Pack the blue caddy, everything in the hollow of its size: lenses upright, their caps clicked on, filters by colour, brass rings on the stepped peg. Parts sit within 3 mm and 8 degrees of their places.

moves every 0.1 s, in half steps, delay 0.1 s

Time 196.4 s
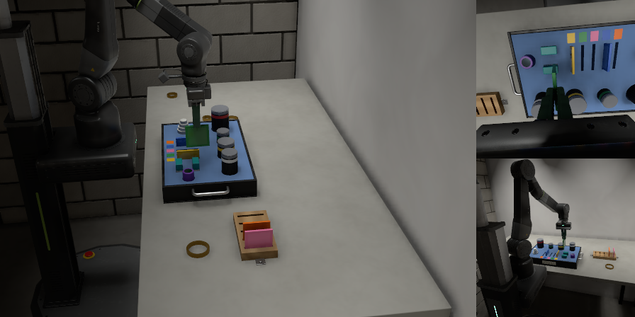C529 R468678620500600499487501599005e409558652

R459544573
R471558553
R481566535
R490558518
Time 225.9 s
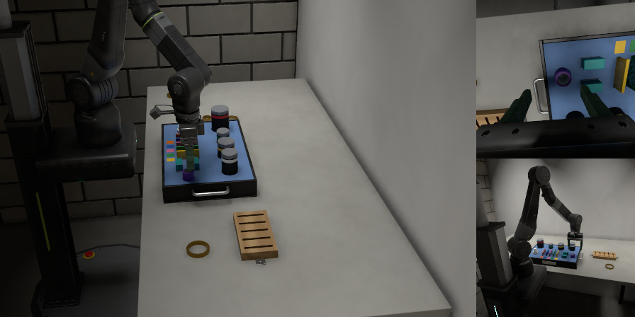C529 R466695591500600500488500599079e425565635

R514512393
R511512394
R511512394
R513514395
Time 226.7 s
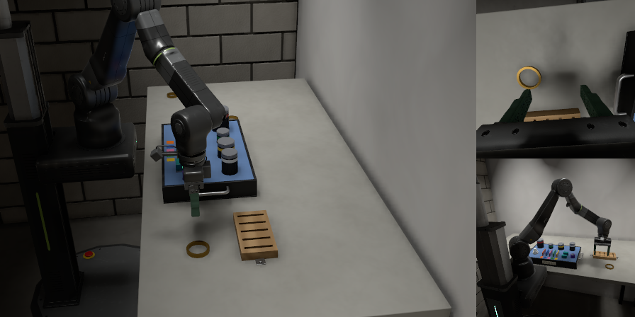C529 R472702544500600500488500599079e436584606

R508550442
R504546472
R502526492
hold
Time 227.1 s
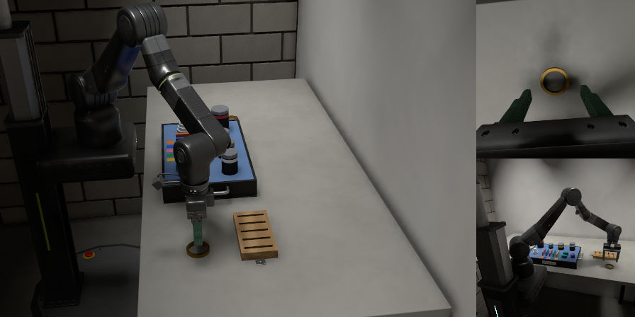C529 R474714530500600500488500599079e441596594

R498498502
hold
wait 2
R497498504
hold
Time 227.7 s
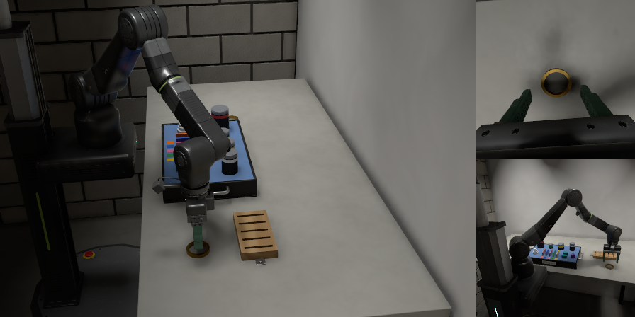C529 R474714530500600500488500599079e441596594

hold
hold
R500512502
R500526502
R497534504
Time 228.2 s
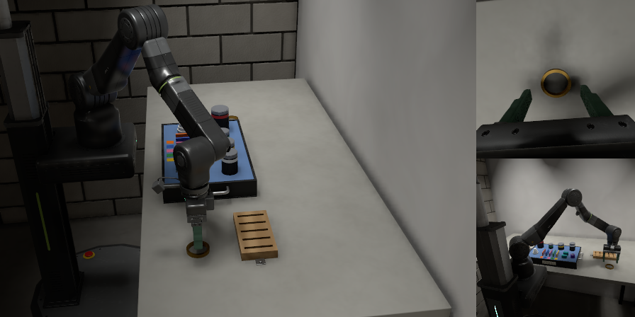C529 R474716530500600500488500599079e441598593

R498534502
R498530502
R500524502
R500512502
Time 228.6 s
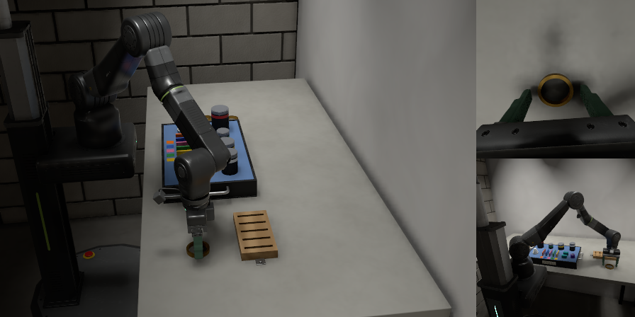C529 R473722530500600500488500599079e443601592

hold
hold
R498498502500500500472
hold
hold
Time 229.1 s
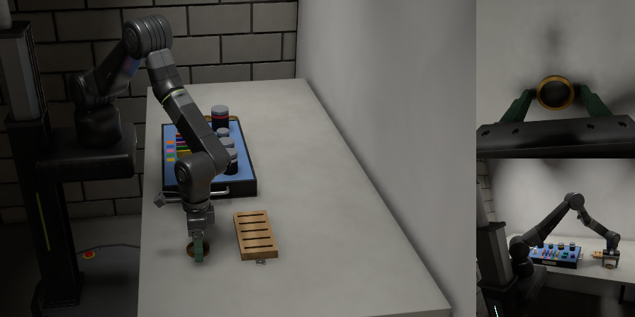C529 R474724530500600500488500599079e443602591

hold
hold
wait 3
R499476504500500500490
R498454512
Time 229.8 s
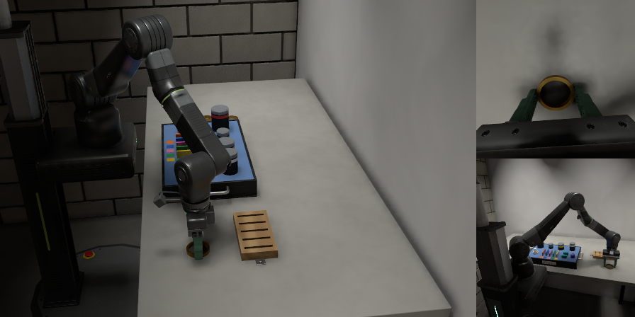C529 R473724530500600500488500599059e443602591

R495434534
R490426559
R488430581
R485444595
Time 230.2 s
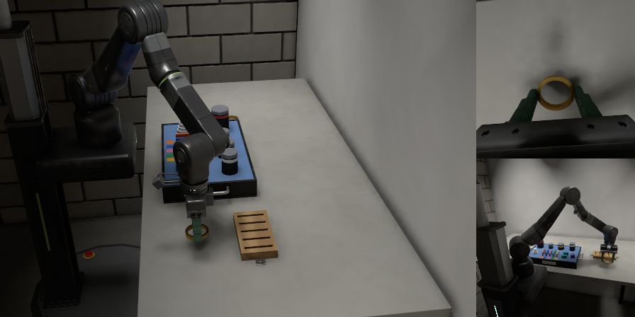C529 R473712537500600500488500599059e440591599

R486458601
R485466603
R485472603
R483476605
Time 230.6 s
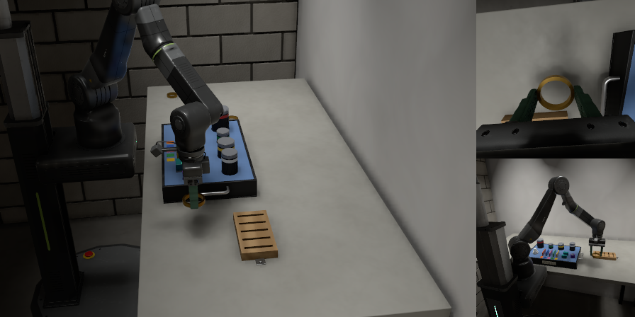C529 R470701561500600499488501599059e433575618

R484480607
R484482609
R484484607
R484484607
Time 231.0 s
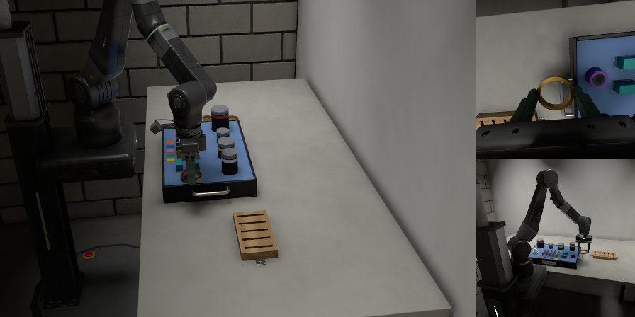C529 R466697584500600499488501599059e427567632

R484484607
R484482607
R482482607
R484484609
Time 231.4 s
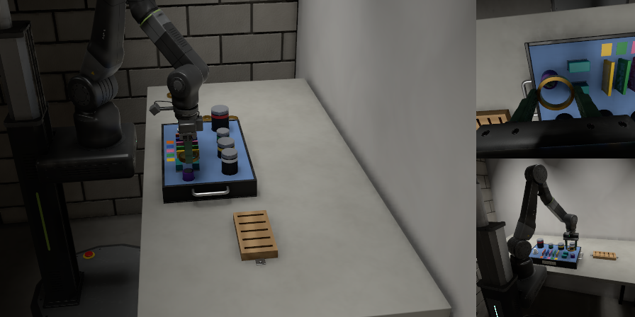C529 R463695604500600499488501599059e421563642

R484484607
R484484607
R484484607
R486484607
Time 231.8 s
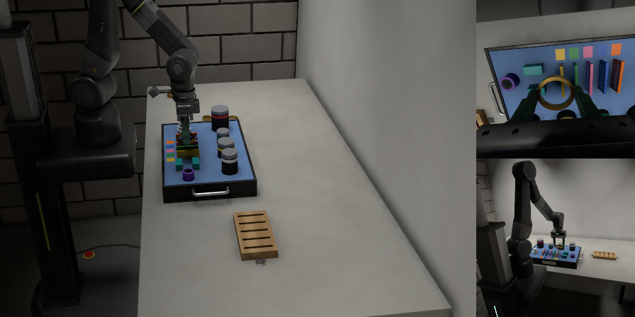C529 R460691627500600499488501599059e411558654

R486484607
R486488607
R486494609
R486500607
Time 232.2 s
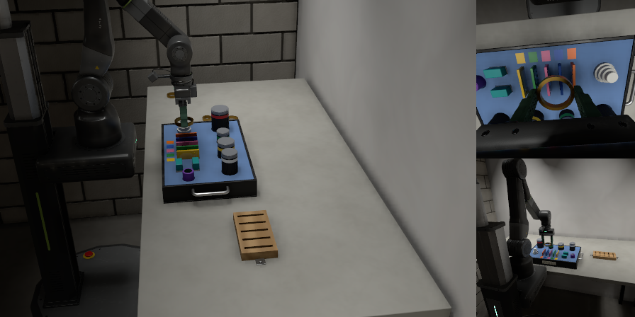C529 R457688651500600499488501599059e402556661

R488508598
R491518584
R494534560
R496544538
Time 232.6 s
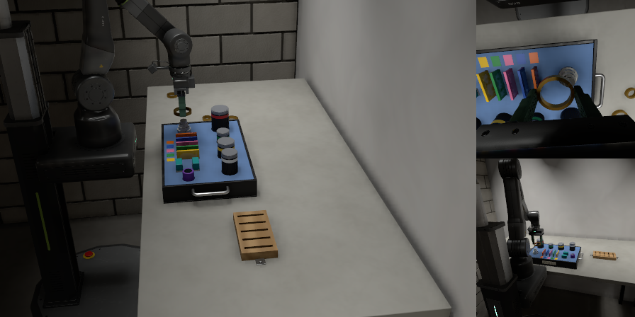C529 R454691673500600499488501599059e403557668

R500546518
R501544506
R500540500
R498536500
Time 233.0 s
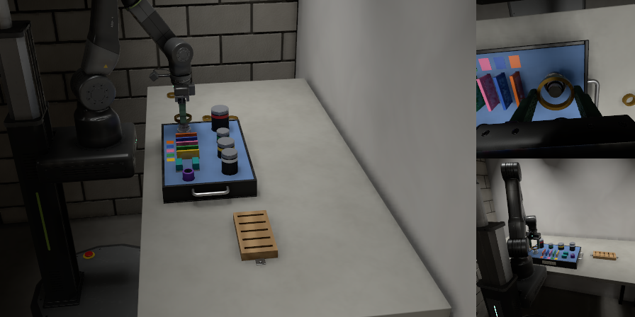C529 R453701677500600500488500599059e414560674

R498520500
R500506500
hold
hold
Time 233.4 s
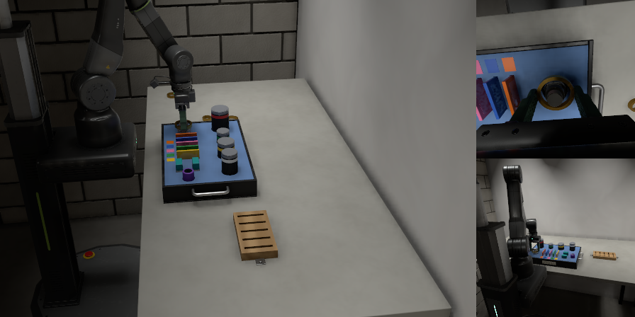C529 R453705677500600500488500599059e417561676

hold
hold
R500498498
R500500498
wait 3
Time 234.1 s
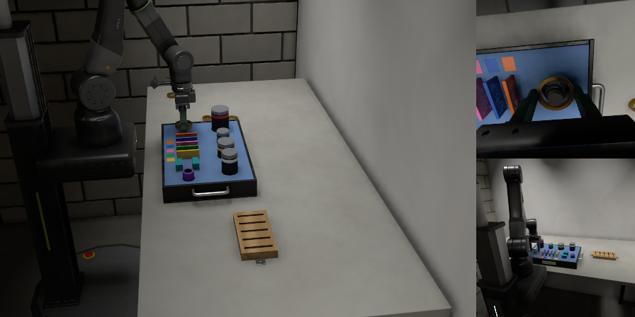C529 R454705676500600500488500599059e418561676

R498504498
R498510498
R500514498
R500514500
hold
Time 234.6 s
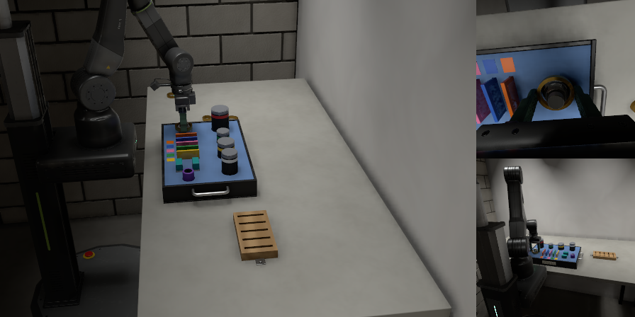C529 R454708676500600500488500599059e421563678

R500502500
hold
hold
R498502500
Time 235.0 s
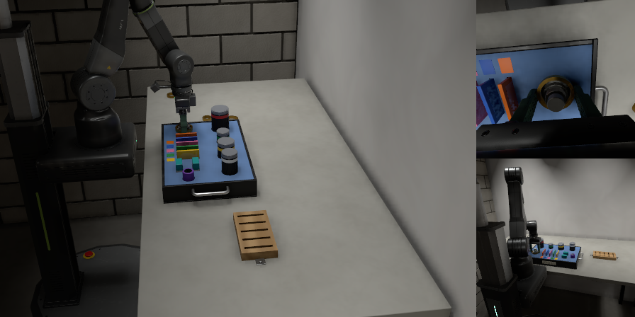C529 R454709676500600500488500599059e422563678

R498506500
R498508500
R500506498500500500513
R500504498
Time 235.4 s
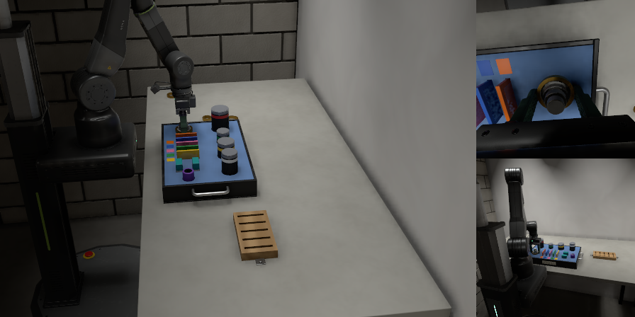C529 R454710676500600500488500599059e424564679

hold
hold
hold
hold
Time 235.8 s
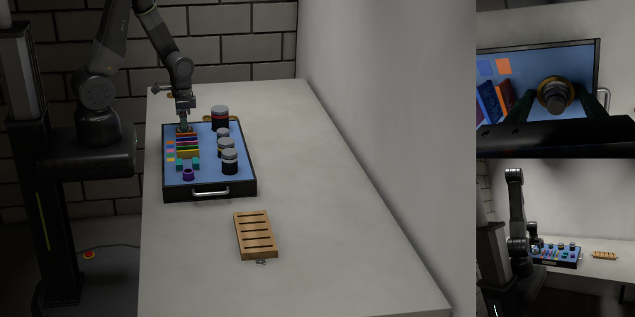C529 R454710676500600500488500599072e424564679

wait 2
R498476500
R500448502
R503422507
R513408517
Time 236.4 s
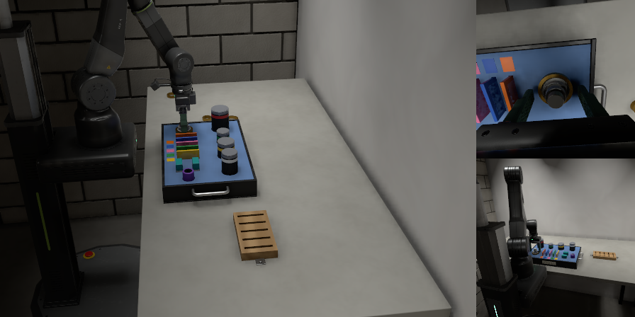C529 R454705676500600500488500599072e417561676

R532420541
R554444566
R567468583
R570482588
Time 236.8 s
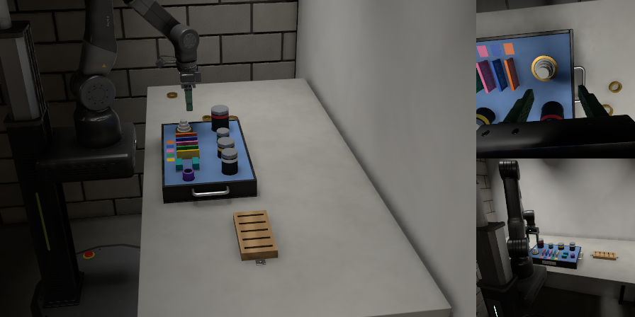C529 R461689685500600500488500599072e405557671

R570492588
R570500586
R568512585
R566524585
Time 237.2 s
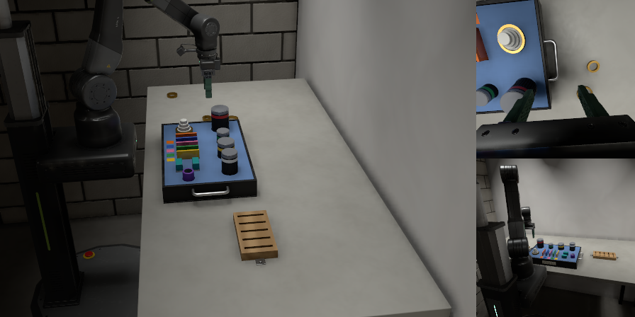C529 R478687706500600499488501599072e419563684

R562542578
R556560568
R543580552
R528590534
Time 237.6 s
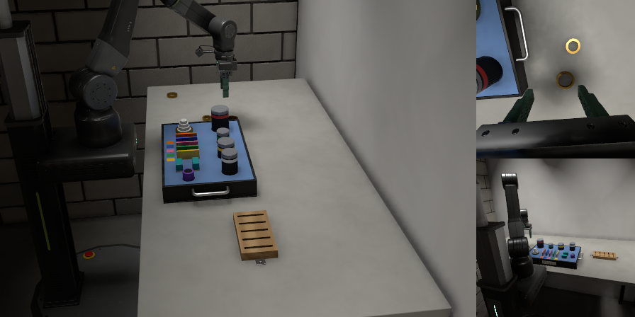C529 R490695721499600499488501599072e430571694

R513580515
R503560505
R498530500
R498508498
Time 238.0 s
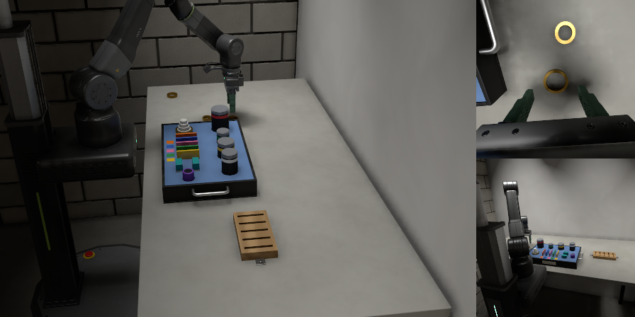C529 R494713726499600499488500599072e441582704

hold
hold
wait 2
R496498497
hold
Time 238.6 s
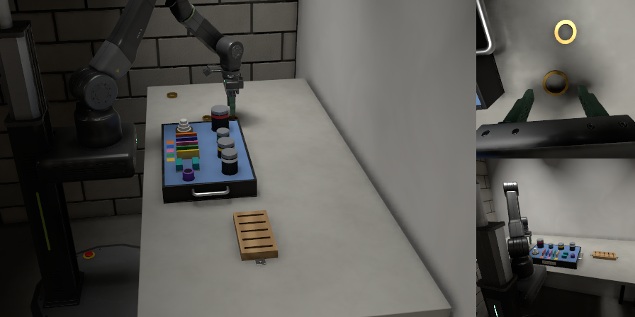C529 R494714726500600500488500599072e441582704

hold
R498498498
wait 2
R498512498
R498526498
R498536498
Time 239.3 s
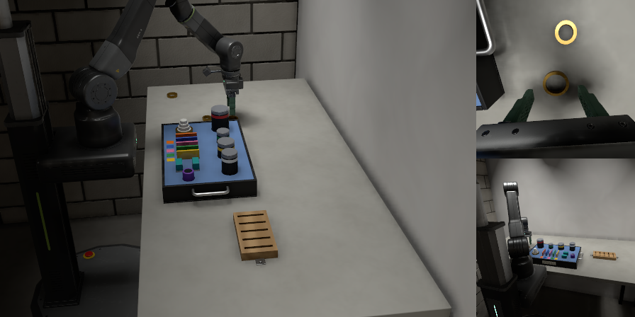C529 R494716726500600500488500599072e442584705

R498536500
R498530498
R498522498
R498512498
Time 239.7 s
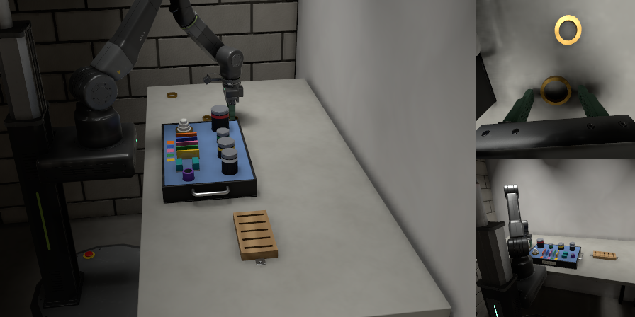C529 R494723726500600500488500599072e446588708

hold
hold
R498498498500500500471
hold
hold
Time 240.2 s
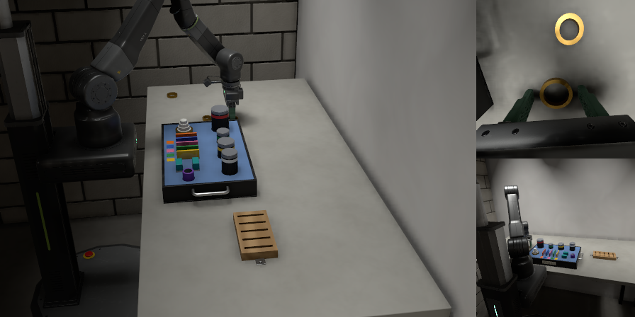C529 R494724726500600500488500599072e446588708

hold
hold
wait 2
R498498500500500498490
hold
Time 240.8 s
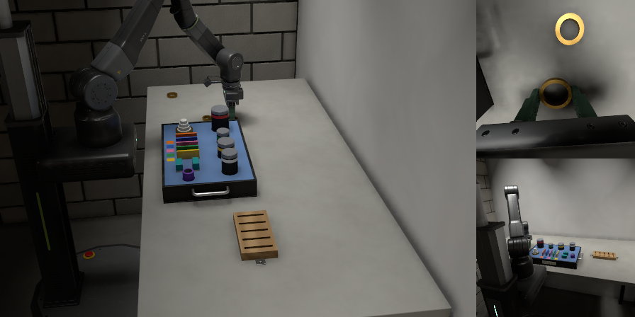C529 R494724726500600500488500599050e446588708

hold
hold
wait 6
R497480495
R494458491
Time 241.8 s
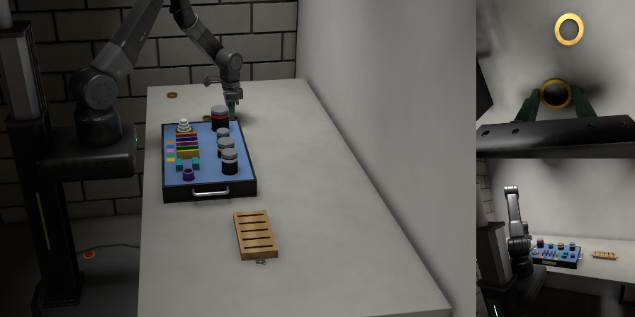C529 R494723726500600500488500599050e445587707

R480436476
R466426458
R455428442
R446438434
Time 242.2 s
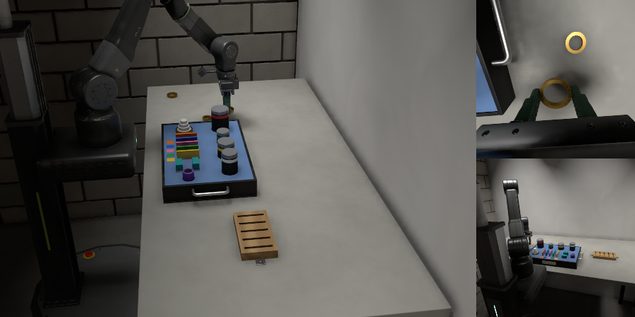C529 R487708718501600500488500599050e435575698

R443448429500500502500
R441452427
R440456425
R438460424
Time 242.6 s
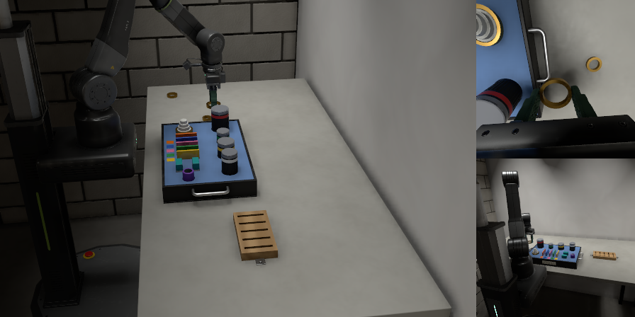C529 R475698703500600500488500599050e422565685

R436464424
R438468422
R440476425
R443488429
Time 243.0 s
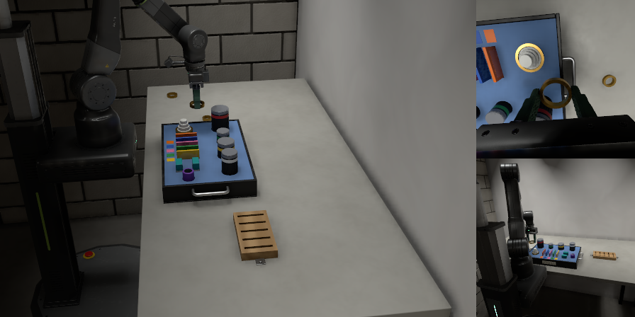C529 R462691686500600500488500599050e408558673

R452504443
R466520458
R481532474
R492540488
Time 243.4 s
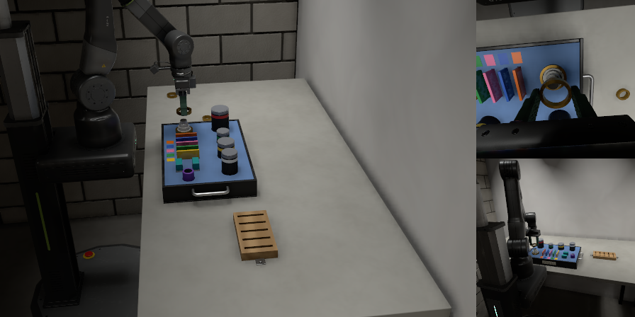C529 R454694677500600500488500599050e404557669

R496540497
R500534500
R500520500
hold
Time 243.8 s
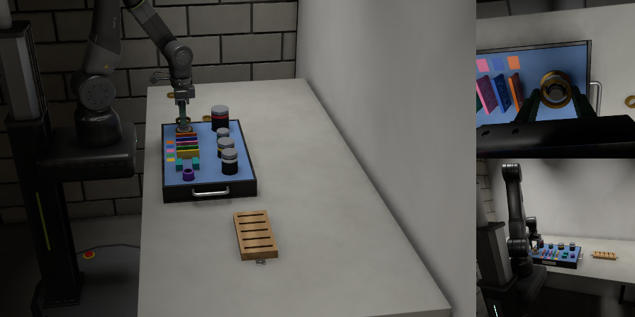C529 R453702676500600500488500599050e414560674

hold
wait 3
R500500500
hold
R500500500
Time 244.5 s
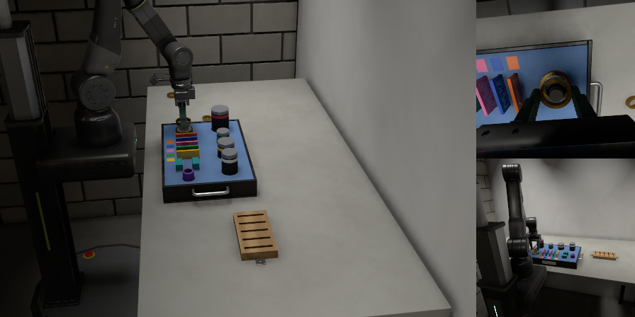C529 R453702676500600500488500599050e414560674

hold
hold
R500506500
R500512500
R498516500
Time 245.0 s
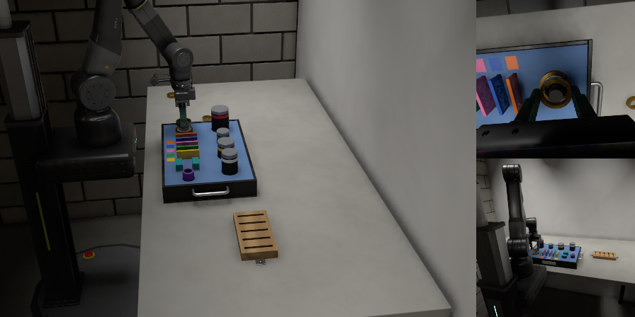C529 R454704676500600500488500599050e416561675

R498514500
R500508500
hold
hold
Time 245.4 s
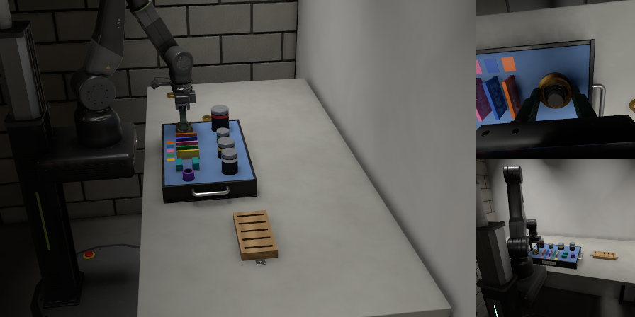C529 R454706676500600500488500599050e418562676

hold
R498502500
R498506500
R500508498
R500506498500500500514
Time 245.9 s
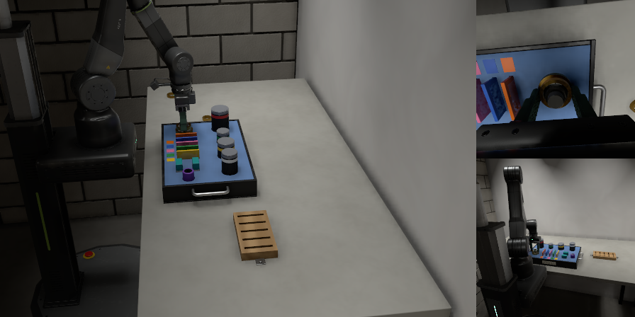C529 R454707676500600500488500599050e419562677

hold
R498500500
R498500500
hold
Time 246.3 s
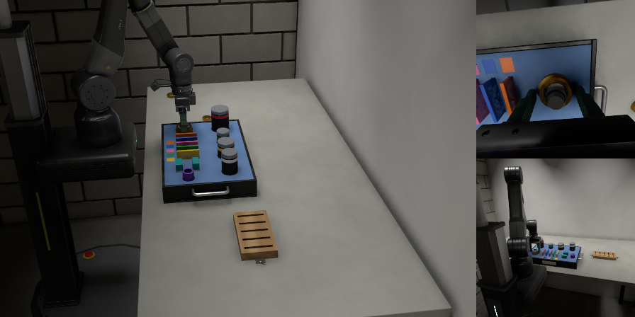C529 R454707676500600500488500599064e420562677

hold
R500476500
R500450502
R494428519
R490422541
